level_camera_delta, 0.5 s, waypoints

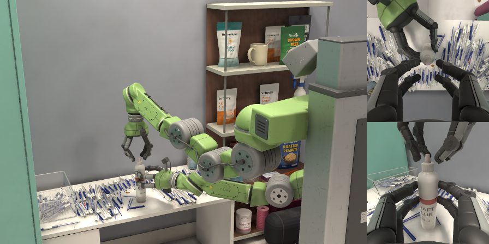R -173 751 1730, -85 8 53, 53 0 85, 34, tips 19 -24 146, 18 26 146, -18 25 146, -18 -24 146. L -189 676 1752, 1 100 0, -92 1 -39, 31, tips 18 24 146, 18 -24 146, -18 -23 146, -18 23 146. Camera 867, 0 29 96, 100 1 0

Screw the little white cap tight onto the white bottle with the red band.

R500500500500500500485t500534483i499452472m499454473r499544474 L492500494499433501501t500501500i500500500m500500500r500499500
